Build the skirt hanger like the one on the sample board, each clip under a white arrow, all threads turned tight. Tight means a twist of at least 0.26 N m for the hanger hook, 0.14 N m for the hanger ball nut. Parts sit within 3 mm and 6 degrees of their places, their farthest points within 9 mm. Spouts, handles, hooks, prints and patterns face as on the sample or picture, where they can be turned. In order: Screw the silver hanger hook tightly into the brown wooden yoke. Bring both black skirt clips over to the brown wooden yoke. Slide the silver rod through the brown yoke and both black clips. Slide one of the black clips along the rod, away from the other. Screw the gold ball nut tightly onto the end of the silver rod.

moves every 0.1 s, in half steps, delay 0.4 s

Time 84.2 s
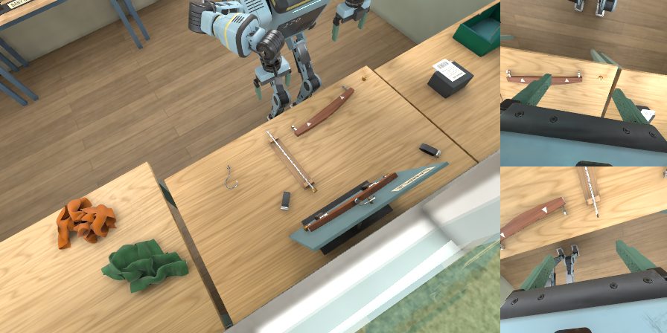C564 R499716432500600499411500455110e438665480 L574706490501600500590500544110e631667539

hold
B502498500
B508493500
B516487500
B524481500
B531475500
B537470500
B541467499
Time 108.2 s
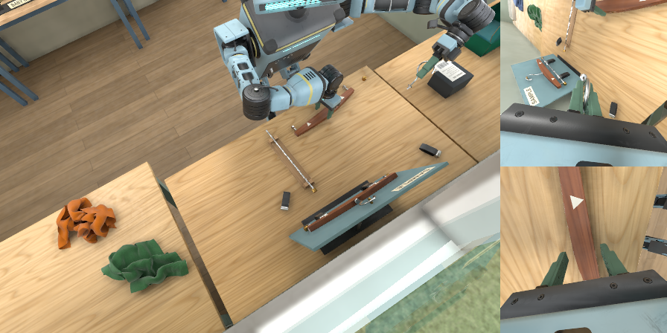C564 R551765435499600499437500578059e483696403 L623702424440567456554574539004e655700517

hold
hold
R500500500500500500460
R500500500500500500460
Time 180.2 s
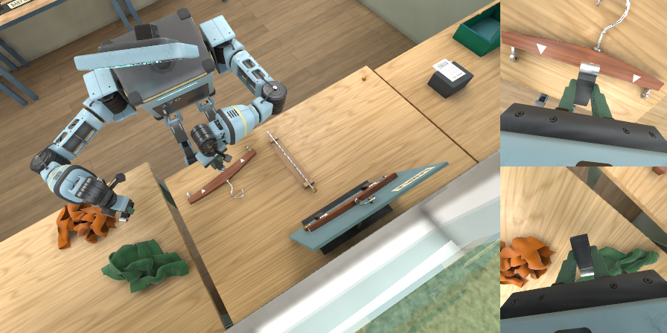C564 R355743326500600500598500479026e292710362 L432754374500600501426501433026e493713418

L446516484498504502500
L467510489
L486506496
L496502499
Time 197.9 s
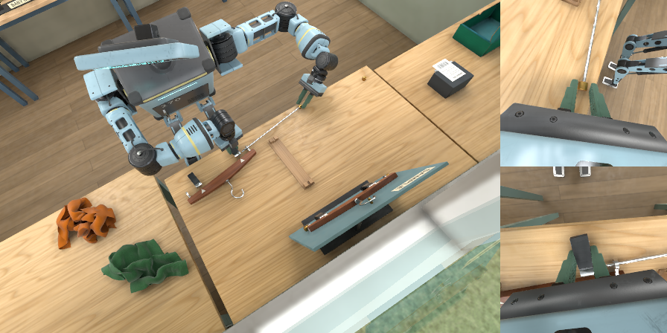C564 R450770399500600500578500562026e382714364 L527767450450577460437500578022e515718539

hold
hold
hold
L500500500500500500493
hold
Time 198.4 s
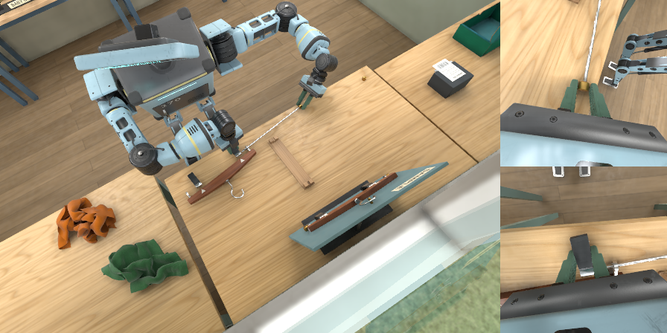C564 R450770399500600500578500562026e382714365 L527768450450577460437500578022e515718539

L500500500500500500493
hold
hold
hold
hold
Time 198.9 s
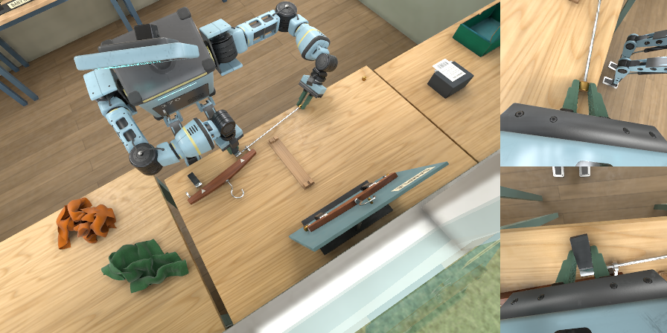C564 R450770399500600500578500562026e382714365 L527768450450577459437500578017e515718539

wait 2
R502502500
R504502503
R507502505
R507502507
R509502507
R509502505
R507502505
R505502505
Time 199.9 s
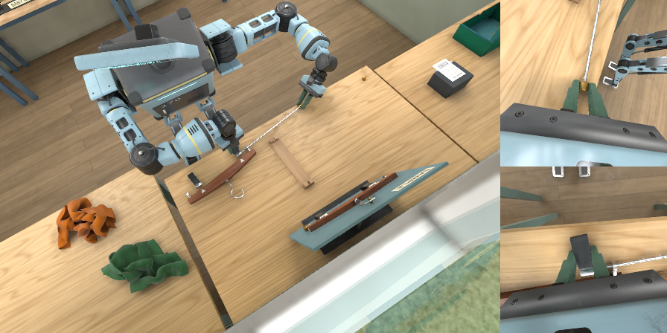C564 R451770400500600500578500562026e383715365 L527768450450577459437500578017e515718539

hold
hold
hold
R502500502
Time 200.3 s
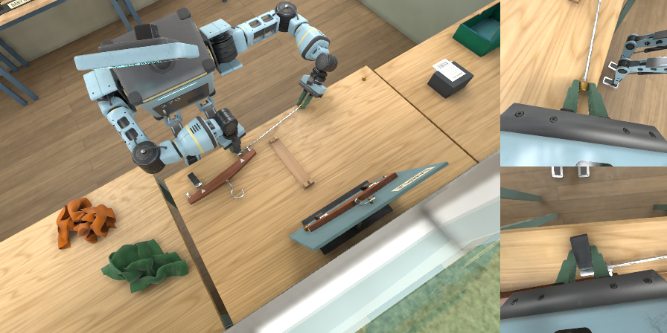C564 R453770401500600500578500562026e384715366 L527768450450577459437500578017e515718539

R504500503498500500500
R504498503498500502500
R504498503497500504500
R503496505495498503500
R505494505495498503500
R507494505
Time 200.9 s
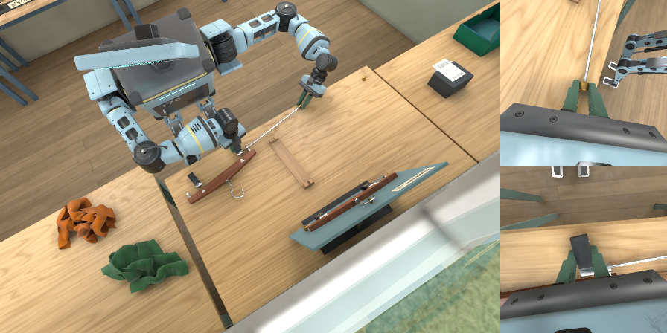C564 R453770401499600499579501562026e385714367 L527768450450577459437500578017e515718539

R509494507498498502500
R511494508
R511496510
R511496510
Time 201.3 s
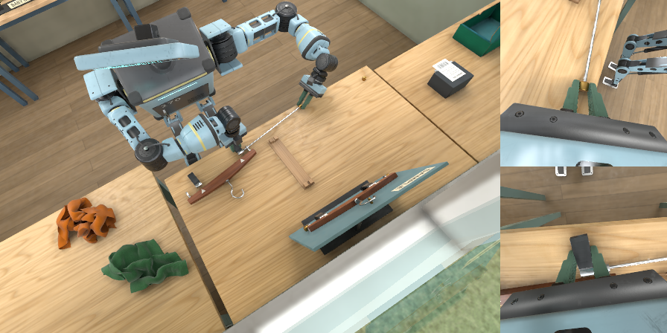C564 R453770401495600497579506562026e388713369 L527768450450576459437500578017e515718539

R511496510
R509496507
R507498505
hold
